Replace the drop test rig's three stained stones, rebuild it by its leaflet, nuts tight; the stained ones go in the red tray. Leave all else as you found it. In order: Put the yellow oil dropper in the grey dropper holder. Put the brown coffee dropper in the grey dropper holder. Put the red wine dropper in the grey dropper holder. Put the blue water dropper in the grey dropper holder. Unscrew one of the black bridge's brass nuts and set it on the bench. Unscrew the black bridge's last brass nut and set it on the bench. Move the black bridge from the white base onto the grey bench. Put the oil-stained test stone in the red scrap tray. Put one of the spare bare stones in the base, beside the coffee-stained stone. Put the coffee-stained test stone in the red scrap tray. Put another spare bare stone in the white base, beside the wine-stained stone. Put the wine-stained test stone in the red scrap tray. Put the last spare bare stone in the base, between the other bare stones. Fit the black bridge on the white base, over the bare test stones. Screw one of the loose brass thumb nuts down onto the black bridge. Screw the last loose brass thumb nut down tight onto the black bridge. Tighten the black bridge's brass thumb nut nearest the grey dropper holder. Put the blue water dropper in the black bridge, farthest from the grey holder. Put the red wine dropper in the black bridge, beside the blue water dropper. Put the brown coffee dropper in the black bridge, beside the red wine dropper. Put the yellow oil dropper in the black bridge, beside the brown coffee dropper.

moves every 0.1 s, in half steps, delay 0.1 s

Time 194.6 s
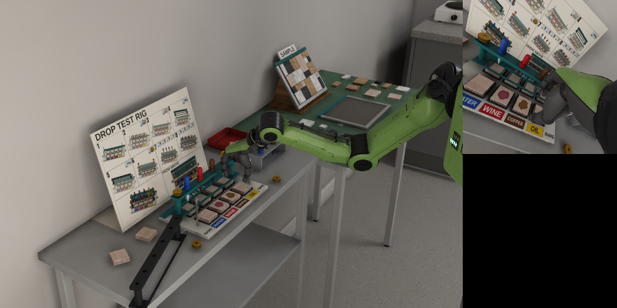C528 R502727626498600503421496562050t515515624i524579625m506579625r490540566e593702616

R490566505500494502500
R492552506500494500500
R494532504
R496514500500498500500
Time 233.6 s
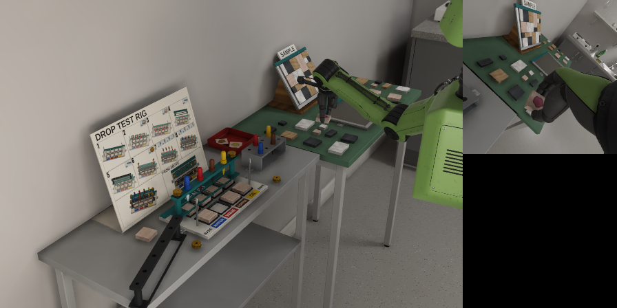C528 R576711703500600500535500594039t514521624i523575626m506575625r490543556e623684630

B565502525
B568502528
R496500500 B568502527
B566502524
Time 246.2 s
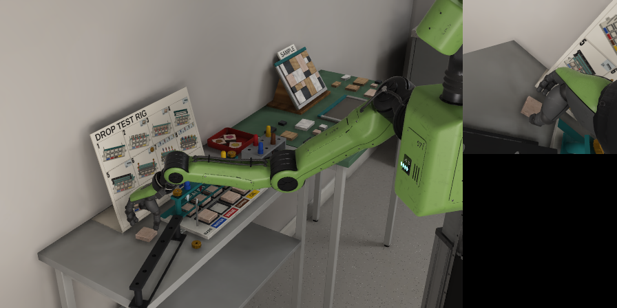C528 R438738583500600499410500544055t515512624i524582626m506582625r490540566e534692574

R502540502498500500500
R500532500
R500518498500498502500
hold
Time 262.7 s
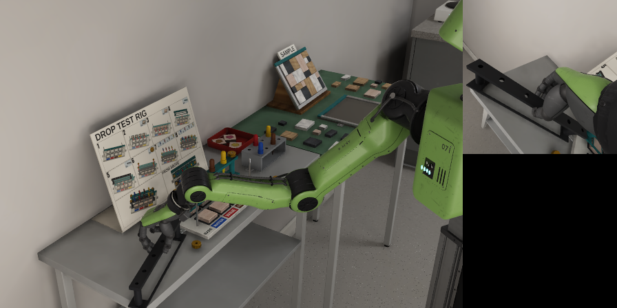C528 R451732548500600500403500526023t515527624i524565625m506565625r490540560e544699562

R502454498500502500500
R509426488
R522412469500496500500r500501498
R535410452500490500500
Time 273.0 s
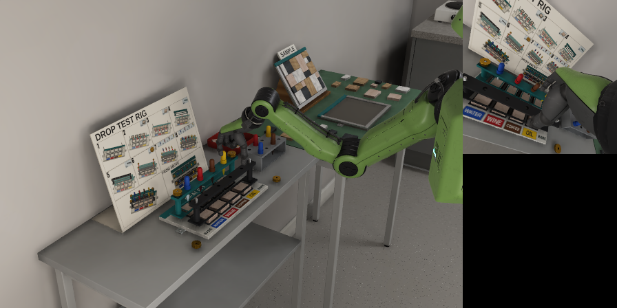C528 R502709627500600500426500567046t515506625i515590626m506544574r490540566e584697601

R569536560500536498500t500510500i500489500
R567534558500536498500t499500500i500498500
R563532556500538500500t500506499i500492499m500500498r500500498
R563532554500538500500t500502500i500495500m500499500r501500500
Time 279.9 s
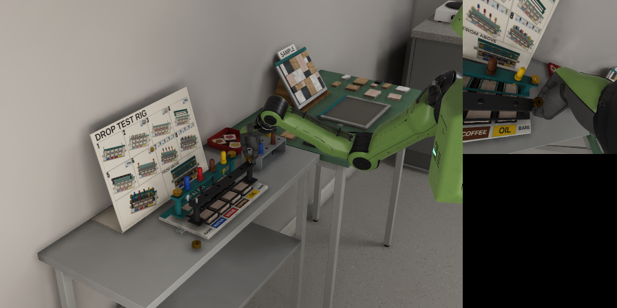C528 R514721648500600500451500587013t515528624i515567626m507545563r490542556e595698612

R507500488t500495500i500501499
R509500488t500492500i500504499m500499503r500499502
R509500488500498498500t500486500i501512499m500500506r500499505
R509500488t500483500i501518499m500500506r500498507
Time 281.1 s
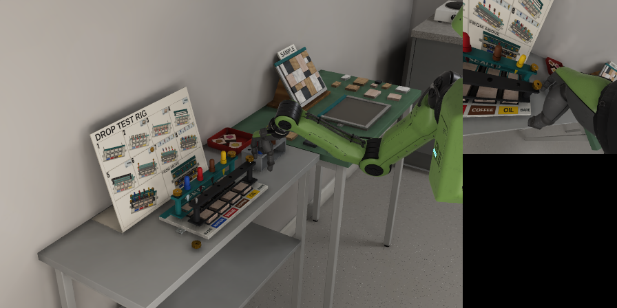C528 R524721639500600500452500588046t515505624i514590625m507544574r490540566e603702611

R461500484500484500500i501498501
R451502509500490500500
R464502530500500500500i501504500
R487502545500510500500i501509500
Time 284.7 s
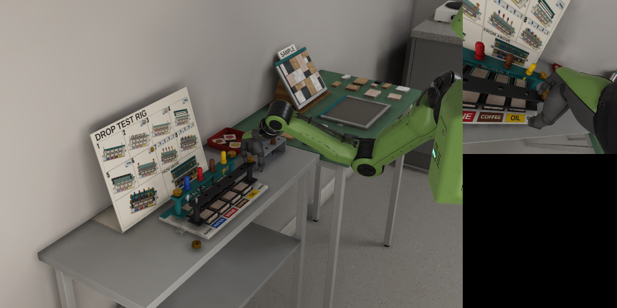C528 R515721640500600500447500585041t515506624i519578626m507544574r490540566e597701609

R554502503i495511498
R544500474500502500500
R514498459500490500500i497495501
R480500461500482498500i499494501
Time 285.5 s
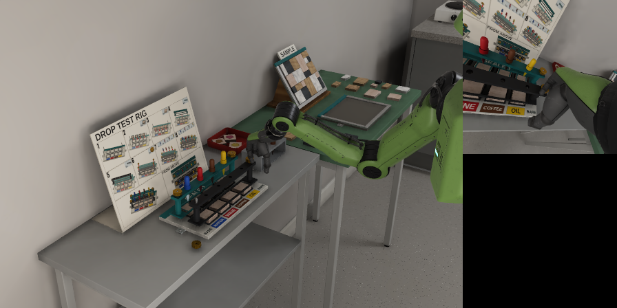C528 R518721637500600500445500583040t515505624i515576625m507544574r490540566e600703608

R499502548500514500500i500516501
R506502538i498517500
R508502527i497511498
Ri498501499
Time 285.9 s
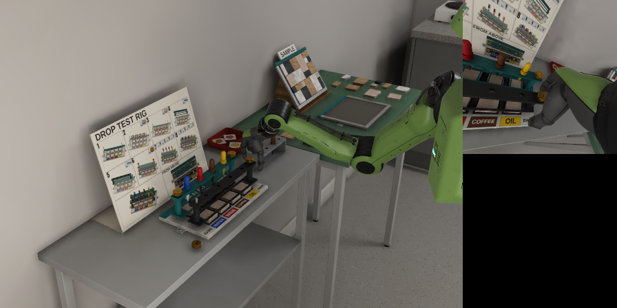C528 R516722644500600499450501586048t515506624i516592626m507544574r490540566e597700610

Ri499496500
R496500498i499495501
Ri500496500
hold
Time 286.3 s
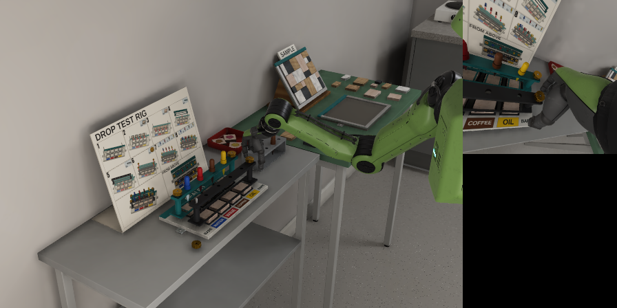C528 R516722645500600500450500587046t514505624i515590626m507544574r490540566e597700611

hold
hold
hold
R500462500500504500500t500508500i500490500
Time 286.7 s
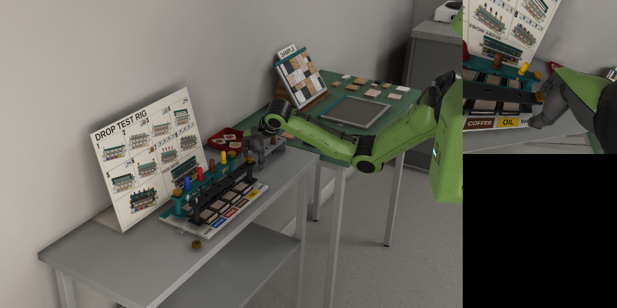C528 R516722645500600500450500587046t515505624i515588625m507544574r490540566e597700611

R498430494t500511500i500487500
R484434471500490500500t500511500i500488500
R469466442500474500500t500508500i500495500
R458488423500464500500t501502500i501495500
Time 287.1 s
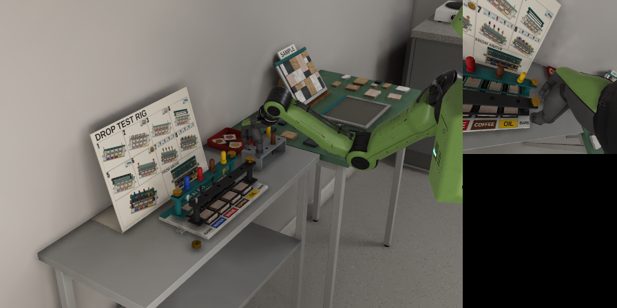C528 R514711641500600500447500585028t515517625i515575625m507544574r490540566e593697611

R455498419500460500500t502518496i503480495m500500498r500500498
R453502417500460500500t500502500i500497500m499500500r500500501
R451504415500460500500i499506501r500500501
R449504411500460500500
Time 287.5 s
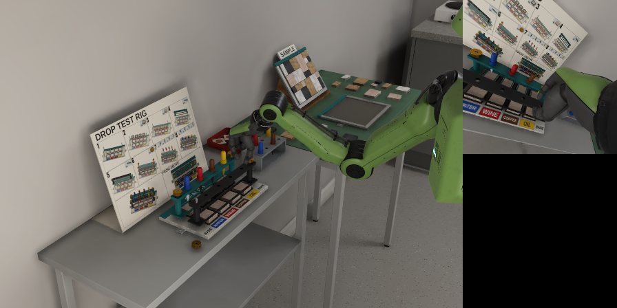C528 R505711625500600500426500567014t515525624i516565624m506544573r490540565e588700602

R449504409500460500500m500500501
R447504405500460500500
R445504403498462500500
R444502401498462500500
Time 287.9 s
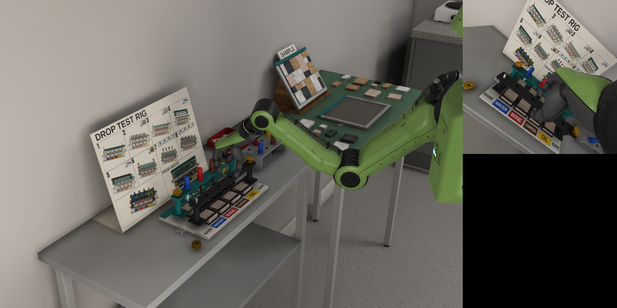C528 R495712607501600500410500543022t515521624i515573625m506544574r490540566e581700590

R446504401500462500500
R444506399500462502500
R444510399500464502500
R447526403500468502500
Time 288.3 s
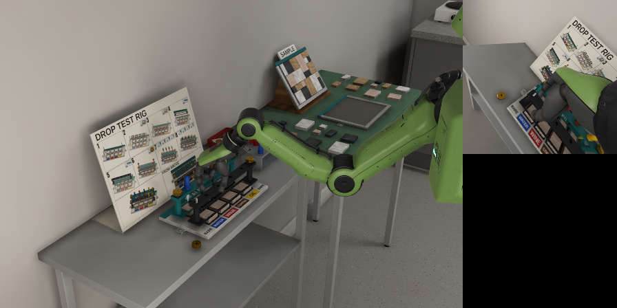C528 R483713587500600500402500518023t515521624i515573625m506544574r490540566e573697577

R453548413500472500500
R466578436500482500500
R478594461500490502500
R493598482
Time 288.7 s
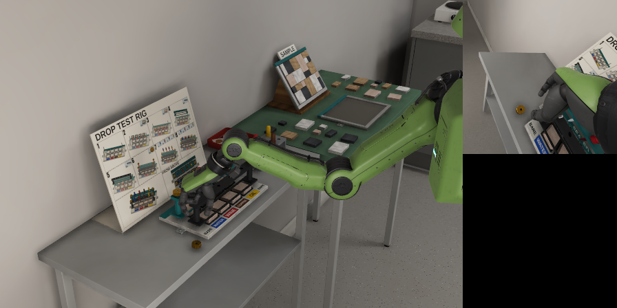C528 R475724571501600500400501500023t515521624i515573625m506544574r490540566e569694568

R498582494
R502550500
R502520500
hold
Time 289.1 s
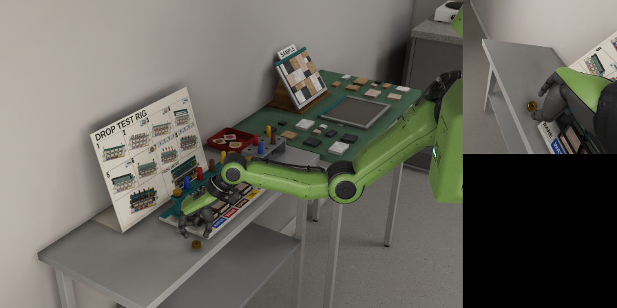C528 R474738570500600500400500500023t515521624i515573625m506544574r490540566e571696567

hold
hold
R500516500
R500530500
R502536500
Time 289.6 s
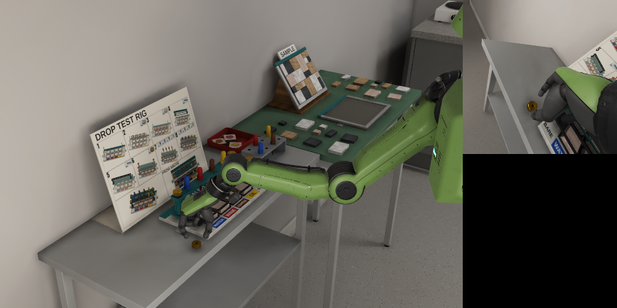C528 R474739570500600500400500500023t515521624i515573625m506544574r490540566e571696567

R500530500500502500500
R500518500
hold
R500500500500500500500
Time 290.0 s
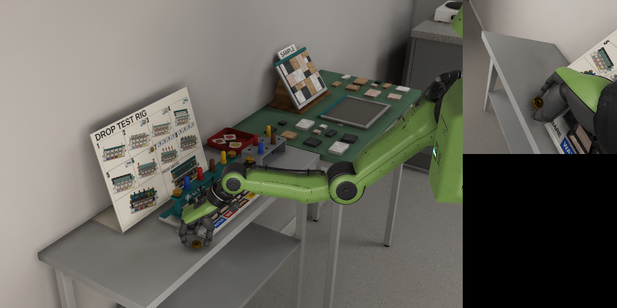C528 R474745570500600500400500500023t515521624i515573625m506544574r490540566e571697567

hold
Rt500505500i499497500
Rt500506500i499496500
Rt500506500i500496500
Rt500505500i500495500
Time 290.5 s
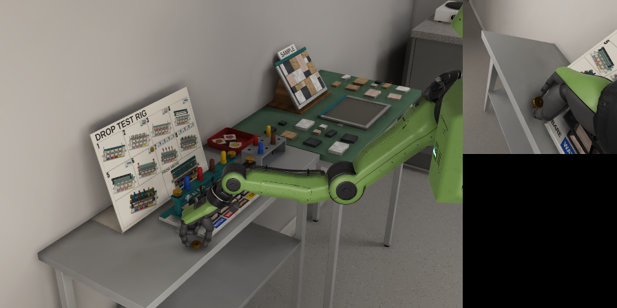C528 R474745570500600500400500500017t515525625i515570625m506544574r490540566e571697567

Rt500505500i500495500
Rt500505500i500495500
Rt500502499i500498499
Rt501506498i501494498m500500499r500500499
Rt501510497i501490497m500500497r500500497
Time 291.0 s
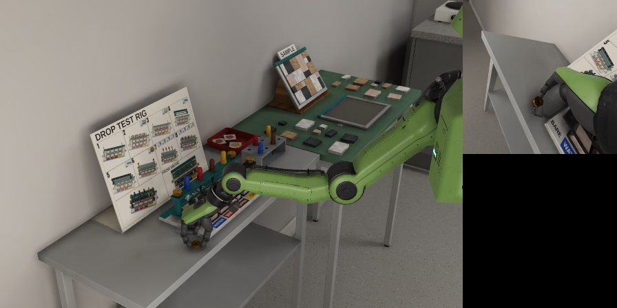C528 R474745570500600500400500500012t515529625i515567626m506544574r490540566e571697567

Rt501511497i501489498
Rt501511497m500500497r500500497
Rm500500497r500500497
Ri502489497m500500497
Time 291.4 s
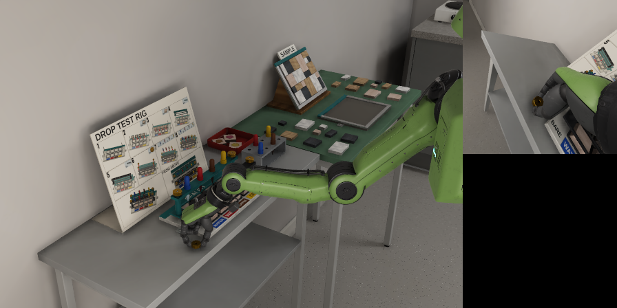C528 R474745570500600500400500500010t515530624i515566625m506544571r490540563e571697567

Rm500500497r500500497
hold
R500494498m500500497r500501497
R500466498
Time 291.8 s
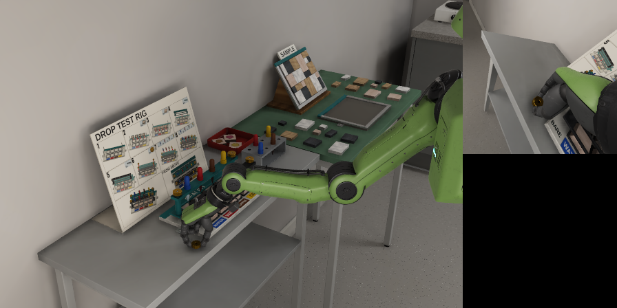C528 R474745570500600500400500500010t515530624i515566625m506544567r490540559e571697567

R500434502m500500497r500501498
R499412518500504500500
R500406536500508500500
R499410556500516500500m500501499r500502499
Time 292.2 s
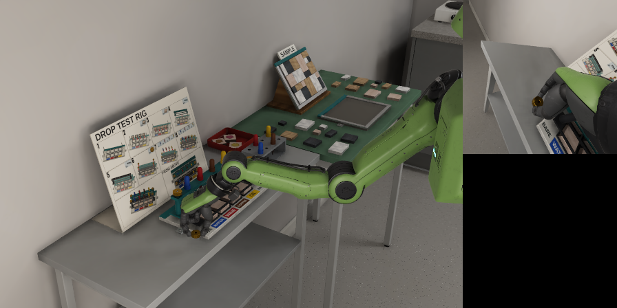C528 R474734571500600500400500501010t515530624i515566625m506544564r490542557e571696567

R500420572500520498500
R499426580500522498500
R500436578500522500500
R501478552500516500500
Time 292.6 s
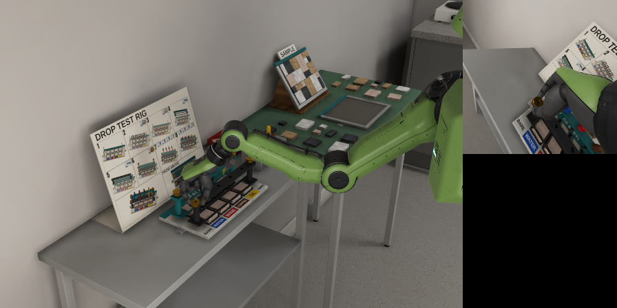C528 R474717584500600500401500514011t515530624i515566625m506545563r490543556e567691574

R501520524
R502532506
R500514502
hold
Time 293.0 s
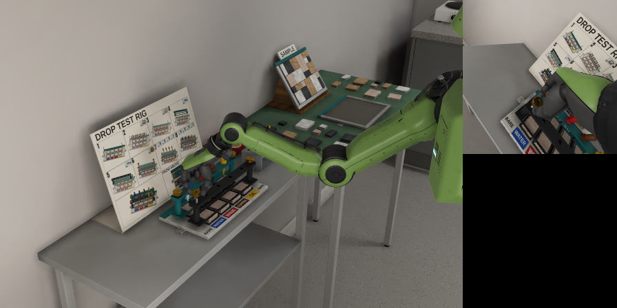C528 R474717591501600500402501521011t515530624i515566625m506545563r490543556e567691578

hold
hold
R500506500
R500514500
R500520500
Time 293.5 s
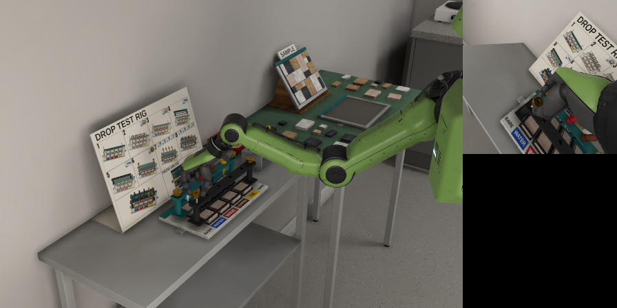C528 R474717591500600500402500521011t515530624i515566625m506545563r490543556e567691578

R500518500
R500512500
hold
R500500500
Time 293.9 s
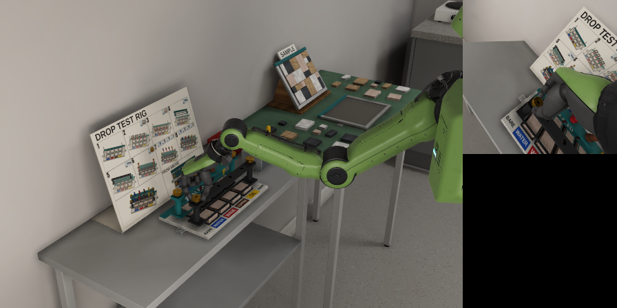C528 R474721591500600500402500521011t515529624i515565625m506545563r490543556e568692578

hold
Rt501508498i501493498
R504500500t500503499i500498499
R508500498t500499500i500501500
R510500499t500497500i500501500
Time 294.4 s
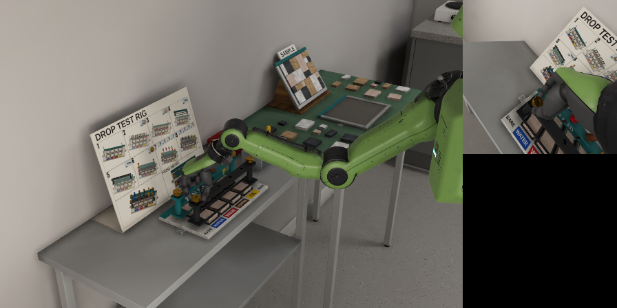C528 R475721591500600500402500521012t515529624i515567625m506545563r490543556e568692578

R512500497t500496500i500501500
R512500497t500495500i500502500
R512502497t500488500i500509499m500499505r500498504
R512502499t500481500i501518499m500498507r500497506
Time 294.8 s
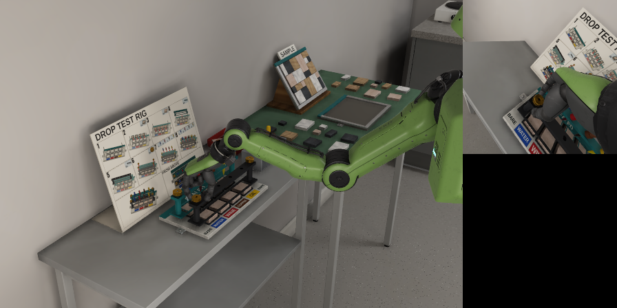C528 R476721591500600500402500521021t515524624i515575626m506545563r490543556e570693578

R514500499t500483500i501519499m500499507r500497507
R512498497i500509500m500500506r500499506
R514498499500502500500i500499500
R525500509500506500500r500500502
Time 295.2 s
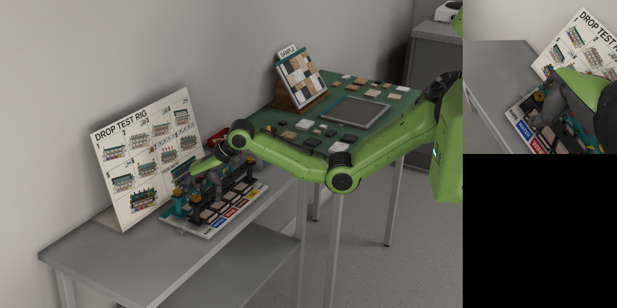C528 R479721590500600500402500521047t515506624i515592625m506543573r490540564e571695578

R537500520500510500500i500497500m500500501r500500501
R544500509500506500500
R545500487500498500500i500494501
R526500463500490500500i500495501
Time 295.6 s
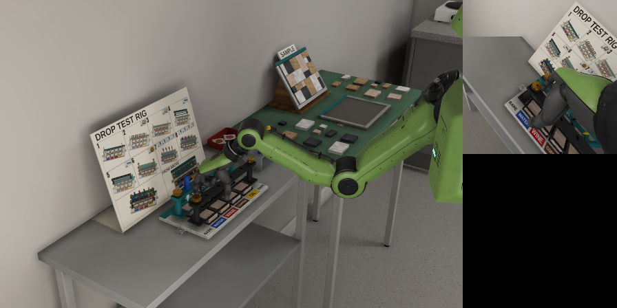C528 R486721593500600500403500525047t515505624i514591625m506543574r490540566e576700579

R501500454500486498500i501495501
R470500464500488498500
R453502483i501501500
R455500511500502500500i501505500
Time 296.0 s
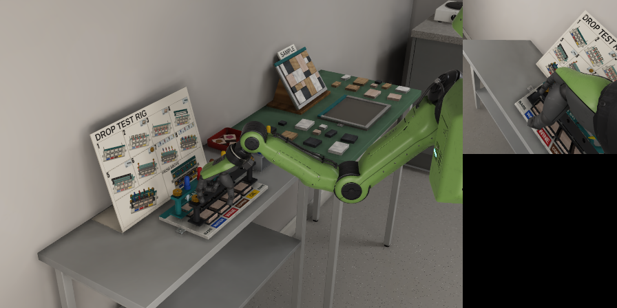C528 R486721586501600500402501518042t515505624i515580626m506543574r490540566e577701575

R468500536500508500500i500510499
R495500548500512502500i498512499
R525500550502514502500i496511499
R547502525i496502499
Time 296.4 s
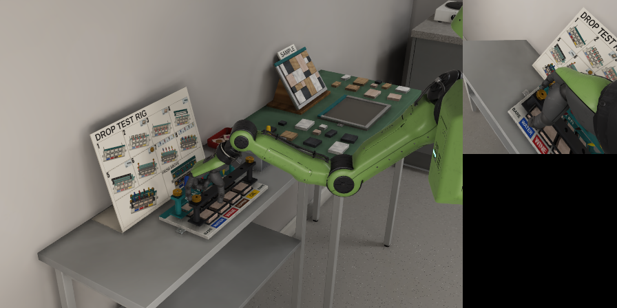C528 R481721590500600500403500522048t515505624i517593625m506543574r490540566e573697577

R550500493500500500500i497497500
R526498463500492500500i499496500
R499500456500486498500i500496501
R470502466500488498500i503497501
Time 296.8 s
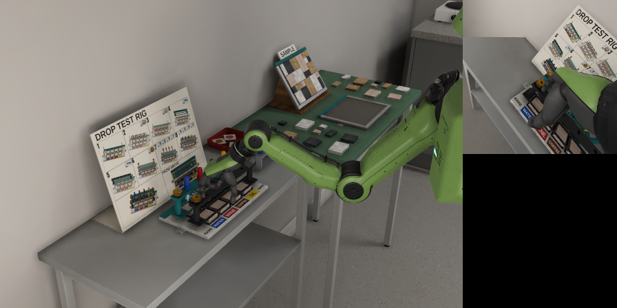C528 R489721589500600500402500522046t515505624i512588625m506543574r490540566e579702577

R453502483500492500500
R452502507500500500500i502507500
R464502534500508500500i501513500
R493500548500514500500i499515499
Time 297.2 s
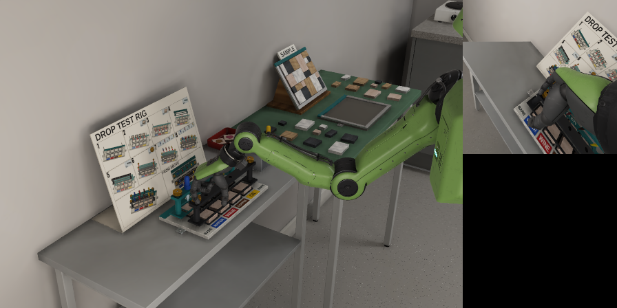C528 R482721586500600500402501518042t515505624i518580626m506543574r490540566e574699575

R523500549500514500500i497512499
R547500523
R548498493500500500500i498498500
R526500465500492500500i499495500
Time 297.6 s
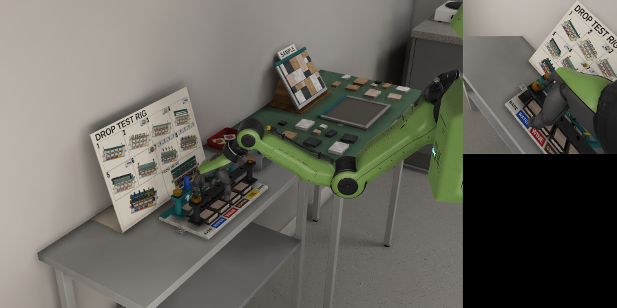C528 R487721593500600500403500525050t515505624i515597625m506543574r490540566e576700579

R497502454500486500500i500493501
R470502462500486500500i503494501
R450504471i503500501
R448502503500498500500i502505500
